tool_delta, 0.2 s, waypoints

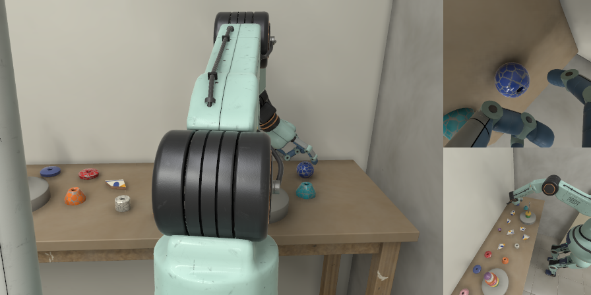R 238 458 1059, 63 77 11, 75 -64 15, 68, tips 0 29 102, 42 25 147, -42 24 147. Base. Camera 514, 0 37 93, 100 -1 0

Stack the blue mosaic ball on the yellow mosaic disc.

R503474525500500500501t500500500i500500500m500500500
